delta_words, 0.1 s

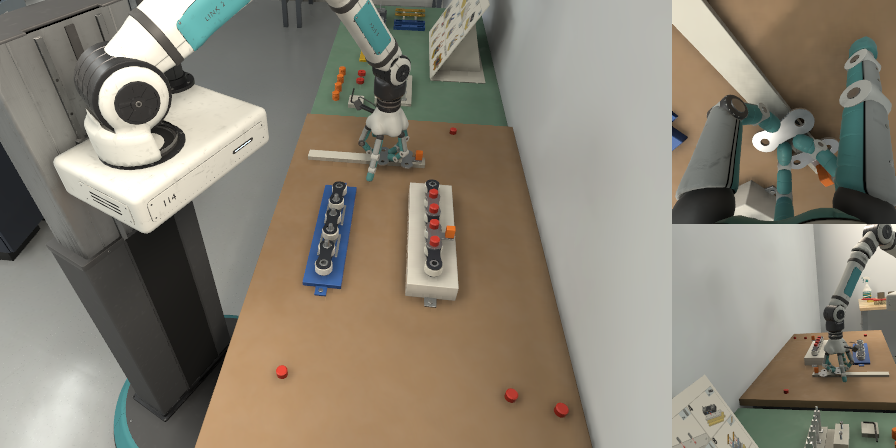R 126 750 1049, 0 100 0, 99 0 -13, 23, tips 0 -20 133, 101 -32 139, 11 16 132, -11 16 132, -97 -32 142. Base. Camera 1620, 0 69 72, 100 0 0

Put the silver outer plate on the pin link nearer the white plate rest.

R left 17 up 22 near 28 close 15t500505497i500500501m499496498r501497498l496499497 B500500500
